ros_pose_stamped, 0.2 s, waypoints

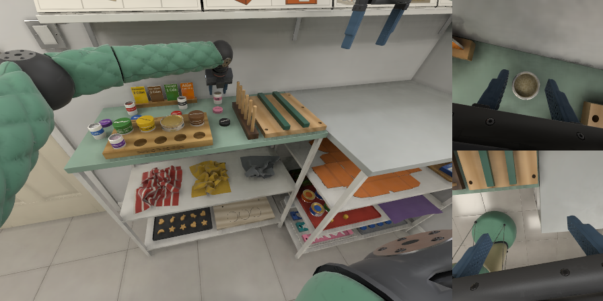R 505 -543 308, 0 0 -100, 0 -100 0, 110. L 903 -264 59, 50 -7 -86, -14 -99 0, 54. Base. Camera 139 -35 398, 70 -25 -67, -34 -94 0
right_pose: {position: {x: 0.5048, y: -0.5427, z: 0.3085}, orientation: {x: -1.000, y: 0.000, z: 0.001, w: 0.001}}
right_gripper: {position: 0.1100}
left_pose: {position: {x: 0.9027, y: -0.2641, z: 0.0585}, orientation: {x: 0.963, y: -0.067, z: 0.260, w: 0.017}}
left_gripper: {position: 0.0543}
base: {forward: 0.0000, left: 0.0000, turn_left: 0.000}

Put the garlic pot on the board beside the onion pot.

right_pose: {position: {x: 0.5049, y: -0.5425, z: 0.3086}, orientation: {x: -1.000, y: 0.000, z: 0.001, w: 0.001}}
left_pose: {position: {x: 0.9023, y: -0.2637, z: 0.0415}, orientation: {x: 0.963, y: -0.067, z: 0.259, w: 0.017}}
base: {forward: -0.0001, left: -0.0002, turn_left: 0.000}
